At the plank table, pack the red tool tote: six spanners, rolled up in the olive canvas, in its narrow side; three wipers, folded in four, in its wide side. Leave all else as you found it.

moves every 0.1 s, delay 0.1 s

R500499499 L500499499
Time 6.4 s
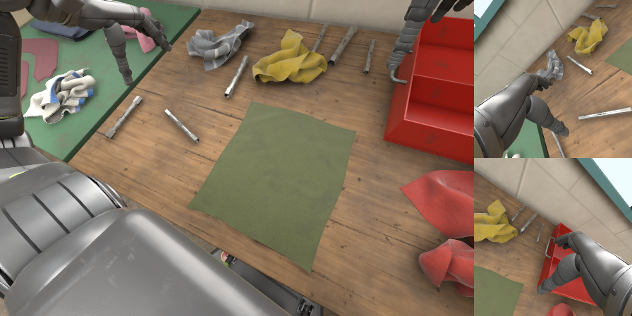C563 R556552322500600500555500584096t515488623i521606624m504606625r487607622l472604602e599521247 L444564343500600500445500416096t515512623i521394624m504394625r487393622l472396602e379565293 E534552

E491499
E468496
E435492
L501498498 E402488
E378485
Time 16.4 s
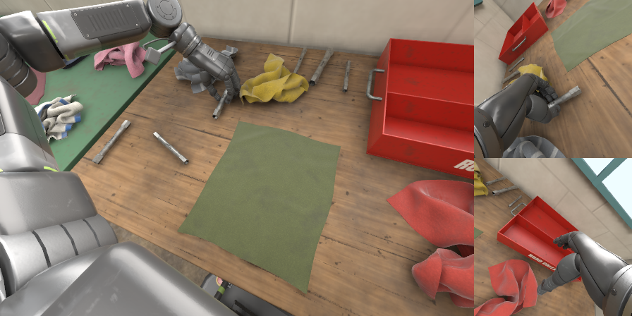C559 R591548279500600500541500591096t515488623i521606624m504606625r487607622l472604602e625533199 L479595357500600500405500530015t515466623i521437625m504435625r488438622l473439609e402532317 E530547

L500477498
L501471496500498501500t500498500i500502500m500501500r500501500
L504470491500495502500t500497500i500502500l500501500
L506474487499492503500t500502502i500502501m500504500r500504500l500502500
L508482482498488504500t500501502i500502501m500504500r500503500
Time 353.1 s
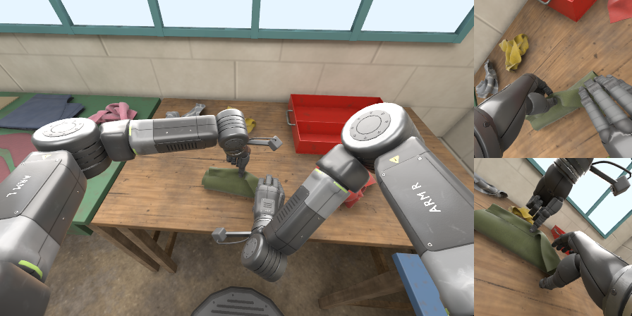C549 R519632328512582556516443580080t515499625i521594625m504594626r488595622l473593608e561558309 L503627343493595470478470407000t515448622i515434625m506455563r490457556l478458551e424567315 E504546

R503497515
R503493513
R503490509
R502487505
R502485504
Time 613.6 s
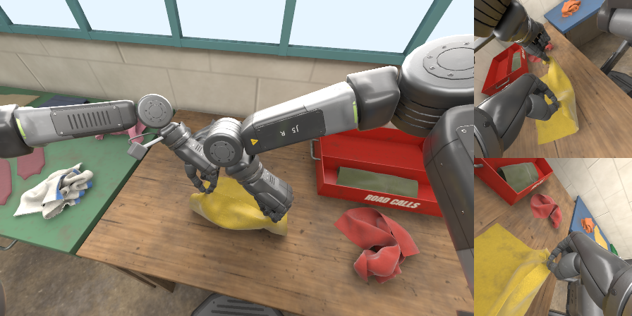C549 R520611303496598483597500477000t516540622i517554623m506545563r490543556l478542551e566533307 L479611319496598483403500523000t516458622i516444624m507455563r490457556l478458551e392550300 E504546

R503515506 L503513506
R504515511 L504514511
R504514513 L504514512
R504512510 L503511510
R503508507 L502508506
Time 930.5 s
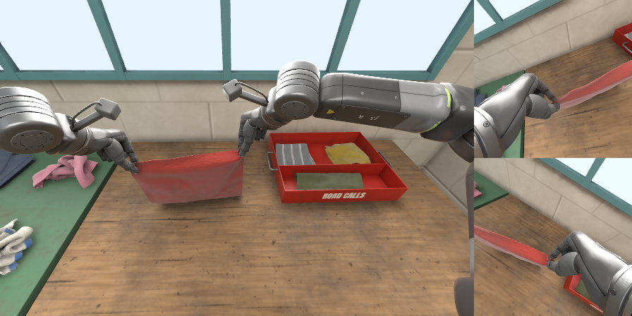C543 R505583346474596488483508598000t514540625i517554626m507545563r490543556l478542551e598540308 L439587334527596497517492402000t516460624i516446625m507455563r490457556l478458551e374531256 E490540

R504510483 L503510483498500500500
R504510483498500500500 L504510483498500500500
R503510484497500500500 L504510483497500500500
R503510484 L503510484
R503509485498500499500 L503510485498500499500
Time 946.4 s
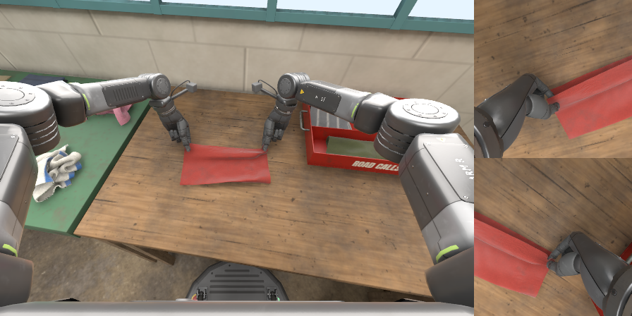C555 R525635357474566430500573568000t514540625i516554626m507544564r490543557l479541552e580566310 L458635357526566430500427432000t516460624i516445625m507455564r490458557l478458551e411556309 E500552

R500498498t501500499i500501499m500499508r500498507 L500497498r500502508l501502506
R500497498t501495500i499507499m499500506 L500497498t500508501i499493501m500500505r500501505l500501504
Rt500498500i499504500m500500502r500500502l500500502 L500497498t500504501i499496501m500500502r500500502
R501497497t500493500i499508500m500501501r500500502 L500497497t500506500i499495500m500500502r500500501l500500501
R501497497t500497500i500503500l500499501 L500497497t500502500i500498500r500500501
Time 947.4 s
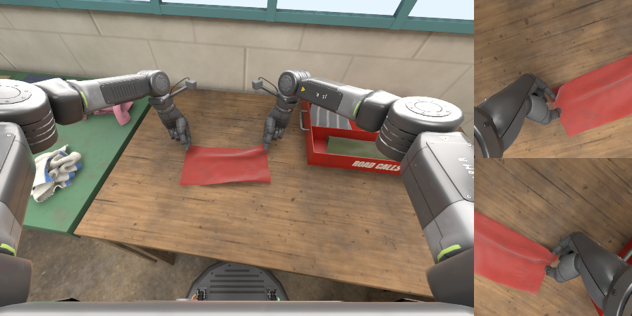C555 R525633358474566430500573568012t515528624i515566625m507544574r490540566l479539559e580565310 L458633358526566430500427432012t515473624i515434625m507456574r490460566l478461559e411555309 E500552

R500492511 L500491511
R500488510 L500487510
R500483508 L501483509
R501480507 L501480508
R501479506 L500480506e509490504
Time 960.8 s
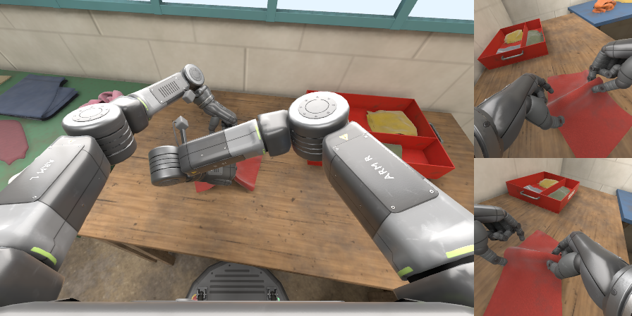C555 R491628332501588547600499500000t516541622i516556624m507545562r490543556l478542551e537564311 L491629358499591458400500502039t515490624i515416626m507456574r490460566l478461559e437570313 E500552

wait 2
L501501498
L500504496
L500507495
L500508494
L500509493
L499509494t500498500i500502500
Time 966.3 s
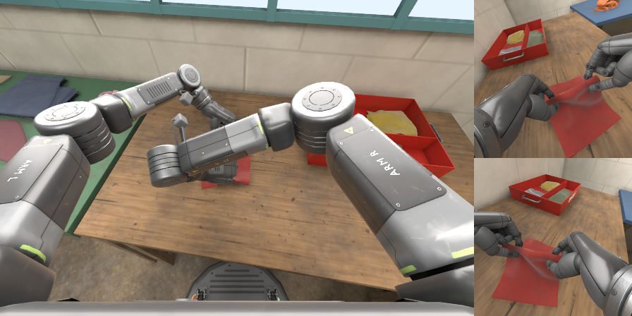C555 R491623331499587549600500502000t516541622i516556624m507545562r490543556l478542551e537559312 L490626355501592461400500498000t515460623i516445624m507455563r490457556l478458551e426568312 E500552

R504478499501494500500 L498472499501494500500
R505475499500493500500 L497472498500493500500
R505473499500492500500 L497471498500492500500
R506473501500491500500 L498472499500491500500
R508474503500490500500 L499473501500490500500e485484495
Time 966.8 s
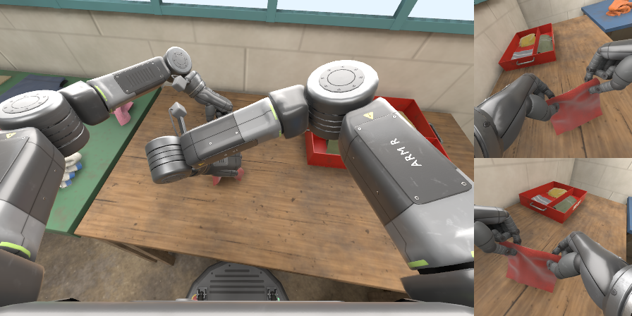C555 R493612331494587549599500513000t516541622i516556624m507545562r490543556l478542551e542551314 L489612355505593463401500487000t515460623i516445624m507455563r490457556l478458551e417561311 E500552

R511477505500489499500e521486502 L501477503500489499500
R514481508501488498500e525492502 L504481504500488498500
R517484511501488498500 L505485506500487498500
R519486513501487498500 L507487507501487498500
R519487514501486498500 L507487508501487498500
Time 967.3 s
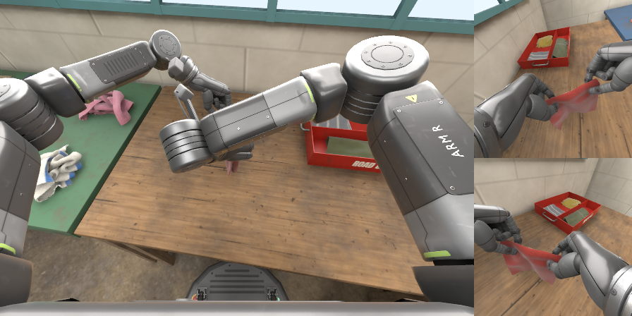C555 R498602335486587548594498533000t516541622i516556624m507545562r490543556l478542551e554543315 L490601357515593465406502467000t515460623i516445624m507455563r490457556l478458551e411555309 E500552

R519488514501487498500 L508487508501487498500
R519488514501487498500 L508488508501486498500
R520488514501486498500 L508488507501486498500
R520488514501486498500 L508488507501486498500
R519489513501487498500 L508488506501487498500e497487498
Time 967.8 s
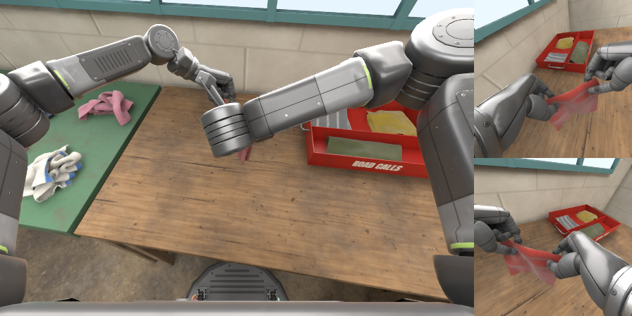C555 R507596343477587544583493555000t516541622i516556624m507545562r490543556l478542551e571535312 L494595362526592471417506445000t514460623i516445624m507455563r490457556l478458551e408551307 E500552

R517490513501487498500 L507490505501487498500
R516491512501486498500 L506491504502486498500
R514493512502486498500 L506493502502486498500
R513494511502486499500 L506494501502486498500
R512495510502487499500 L506495499502486499500t503484494
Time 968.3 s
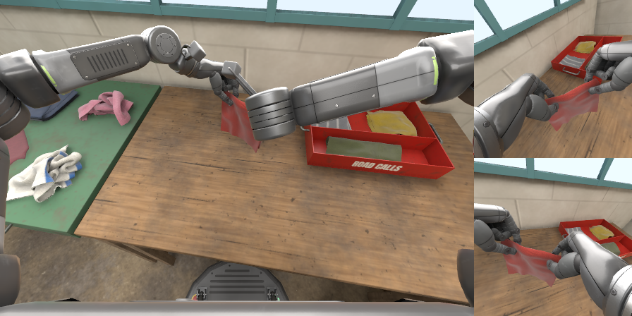C555 R516591350470587539567489574000t516541622i516556624m507545562r490543556l478542551e587531306 L498591366535592481433510426000t514460622i516445624m507455563r490457556l478458551e405545306 E500552

R513495510502487499500 L506495499502486499500
R512495510502487499500 L506495498502486499500e504473497
R511495510503486499500 L506495498502486498500i503517493e506472497
R511495510503486498500 L505495498502487498500e509474498
R512496510502487498500 L505496498502487499500e507484499
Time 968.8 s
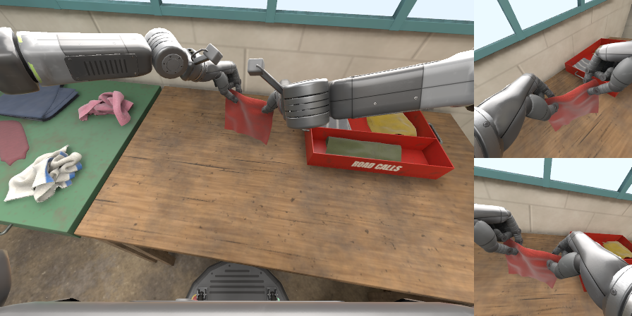C555 R521589355463586534546485587000t516541622i516556624m507545562r490543556l478542551e601531298 L501589366541591494454515413000t514459623i516444624m507455563r490457556l478458551e406532304 E500552

R512494511502487499500 L506495499502486499500t503483493e506493501
R511495511502486499500 L506496499502486498500i503518492e504503503
R510495511503486499500 L505494500503486498500e505505504
R509493514503487499500 L505492502503486498500
R508490516503487499500 L505489505503486499500
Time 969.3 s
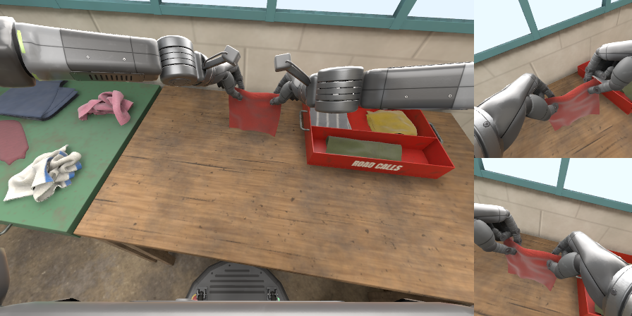C555 R527587361458586528523480595000t516541622i516556624m507545562r490543556l478542551e611532290 L504587366543590508476519405000t513459623i516444624m507455563r490457556l478458551e408529305 E500552

R507487520503487499500 L504487508503486499500
R506485521504487500500 L503485509504487499500
R504484521504489500500 L503485510504489500500
R503486518503491500500 L502487509503491500500
R501489512502494500500 L501490506502493500500
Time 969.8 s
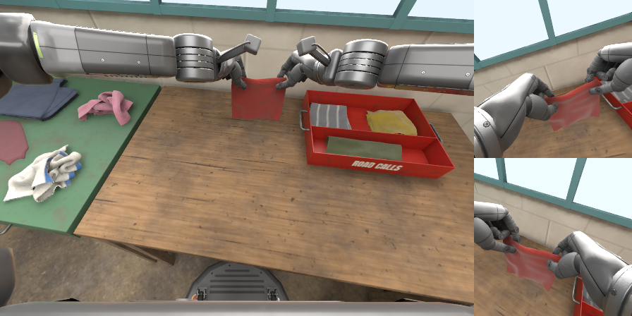C555 R530581371453585523501475597000t516541622i516556624m507545562r490543556l478542551e612529288 L506581371541589523499525403000t513459623i516444624m507455563r490457556l478458551e414529307 E500552

R500493507502496500500 L500494503502496500500
R500496502 L499496500501498500500
L499498499
hold
hold
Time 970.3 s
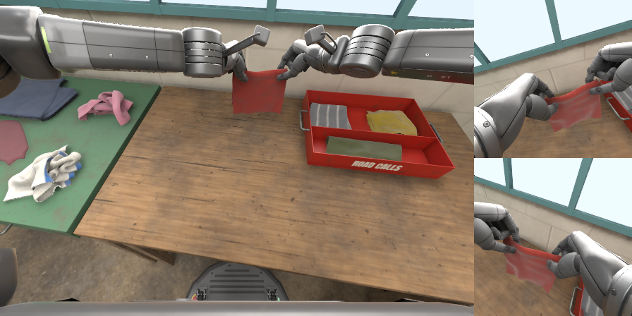C555 R531578375452585522494472596000t516541622i516556624m507545562r490543556l478542551e611526288 L506578374539588528506527404000t513459623i516444624m507455563r490457556l478458551e416528308 E500552

hold
hold
R499499499
R498498499 L498499499
hold
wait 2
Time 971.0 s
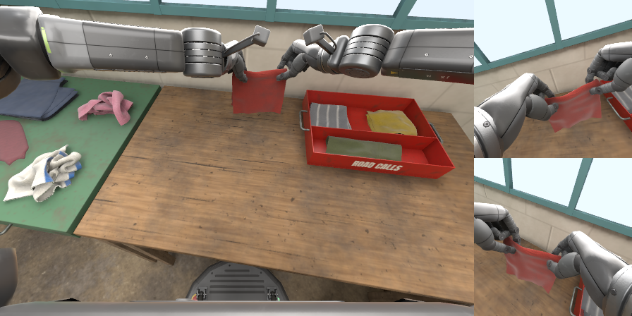C555 R531578375452585522494472596000t516541622i516556624m507545562r490543556l478542551e611526288 L506578374539588528506527404000t513459623i516444624m507455563r490457556l478458551e416528308 E500552

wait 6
B500500497
B501498487
B502494470
B502491454
R503500499 B502490442
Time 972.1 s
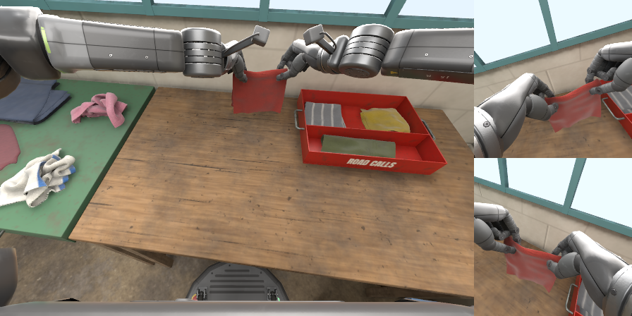C555 R531578375452585522494472596000t516541622i516556624m507545562r490543556l478542551e612526288 L506578374539588528506527404000t513459623i516444624m507455563r490457556l478458551e417528308 E500552

B503489436
B503488435
B503489439
B502491448
B501493463
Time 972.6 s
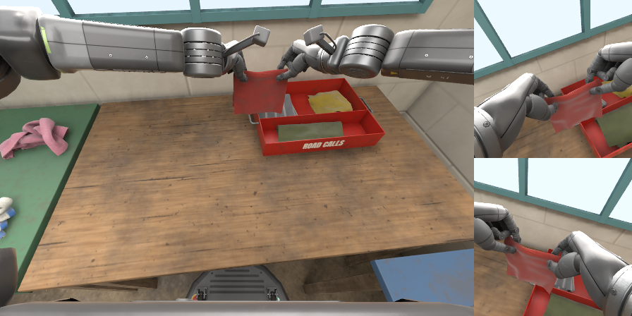C555 R531578375452585522495472596000t516541622i516556624m507545562r490543556l478542551e611526288 L506578374539588527506527404000t513459623i516444624m507455563r490457556l478458551e416528308 E500552

B501496479
hold
hold
hold
hold
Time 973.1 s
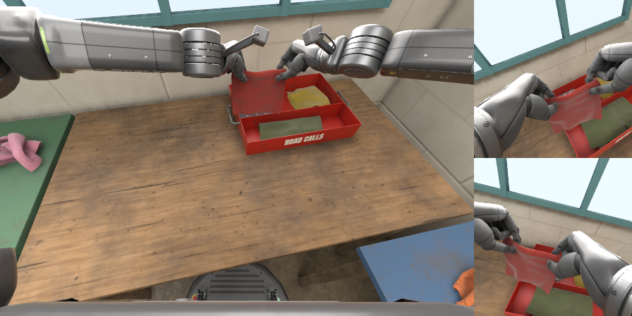C555 R530578375452585522494472596000t516541622i516556624m507545562r490543556l478542551e610526288 L506578374539588528506528404000t513459623i516445624m507455563r490457556l478458551e416528308 E500552

hold
hold
hold
hold
hold
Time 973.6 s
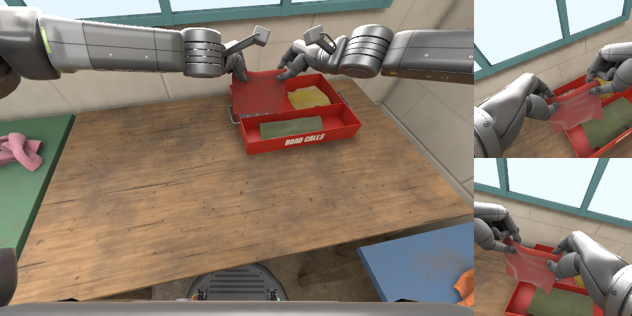C555 R531578375452585522494472596000t516541622i516556624m507545562r490543556l478542551e611526288 L506578374539588528506527404000t513459623i516445624m507455563r490457556l478458551e416528308 E500552

hold
hold
hold
hold
hold
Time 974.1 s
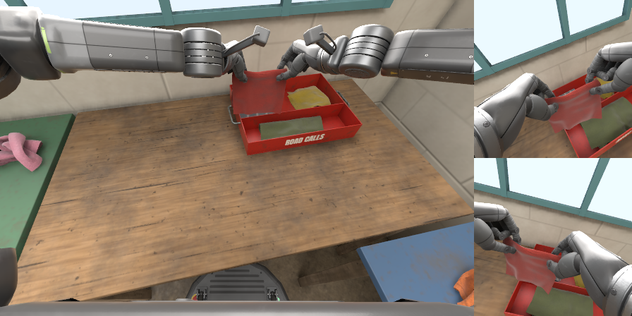C555 R531578375452585522494472596000t516541622i516556624m507545562r490543556l478542551e611526288 L506578374539588528506527404000t513459623i516445624m507455563r490457556l478458551e416528308 E500552

hold
hold
hold
hold
hold
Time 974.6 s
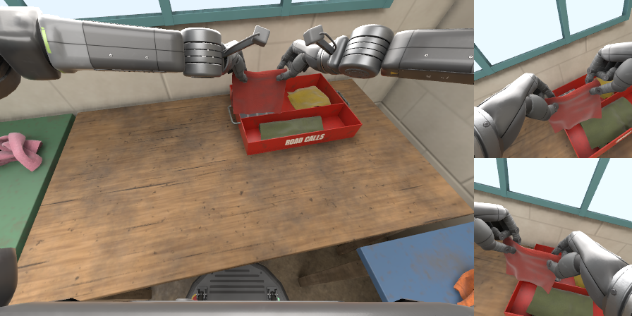C555 R531578375452585522494472596000t516541622i516556624m507545562r490543556l478542551e611526288 L506578374539588528506527404000t513459623i516445624m507455563r490457556l478458551e416528308 E500552

hold
hold
hold
hold
hold
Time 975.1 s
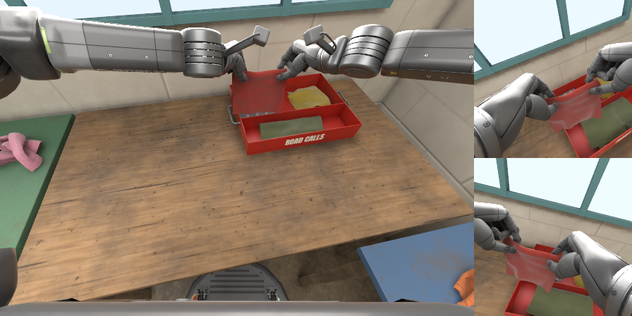C555 R531578375452585522494472596000t516541622i516556624m507545562r490543556l478542551e611526288 L506578374539588528506527404000t513459623i516445624m507455563r490457556l478458551e416528308 E500552

R502499499 L502499499
R505499500501499500500 L505499499501499500500
R510498500502498500500 L510499498502498500500
R515498501502497500500 L515498498502497500500
R519499501502496500500e508499491 L520498497503496500500
R520499501503496501500e509502491 L521499498503496500500
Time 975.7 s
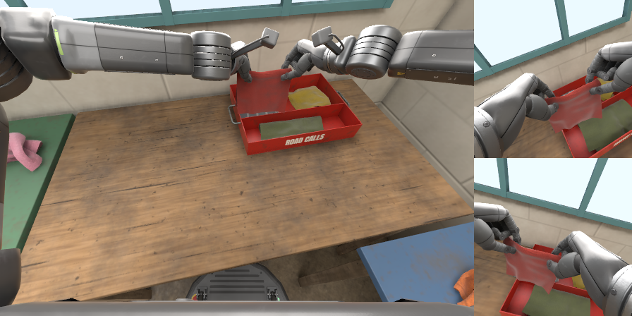C555 R535578376451584522492470595000t516541622i516556624m507545562r490543556l478542551e613526286 L510578374538587530508529405000t513459623i516445624m507455563r490457556l478458551e420529309 E500552

R519499501503496501500e509505492 L520499498503496500500
R516498502502497500500e507505494 L516498498503497500500
R511498501502498500500e506507496 L511499498502497500500
R506498500502498500500e505507497 L506499498
R503499499 L503499499
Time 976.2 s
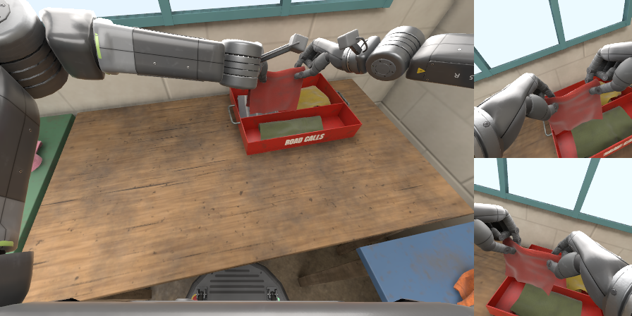C555 R544578377449583523487466593000t516541622i516556624m507545562r490543556l478542551e616528282 L520578373536586536514534407000t513459623i516445624m507455563r490457556l478458551e430529312 E500552

L500499499501500500500
hold
hold
hold
hold
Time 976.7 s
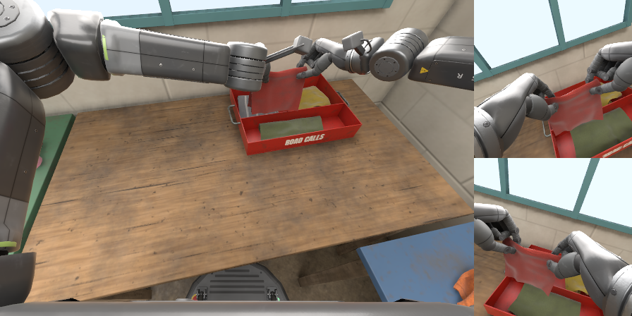C555 R545578377449583523486466593000t516541622i516556624m507545562r490543556l478542551e618529282 L521578373535586538515535407000t513459623i516445624m507455563r490457556l478458551e432530312 E500552

hold
R498499498
hold
hold
hold
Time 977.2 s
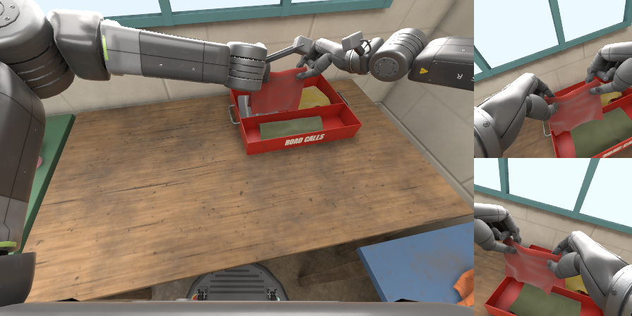C555 R545578377449583523486466593000t516541622i516556624m507545562r490543556l478542551e617529282 L521578373535586538515534407000t513459623i516445624m507455563r490457556l478458551e432530312 E500552

R498501499e502509501 L500501499e499512502
R498508499e506529501 L500508499e493546508
R499519499499500500500e510549502 L499518499499500500500e491578512
R500526500e510559502 L498526501e495592510
R499527500e508557502 L498527501e502590505
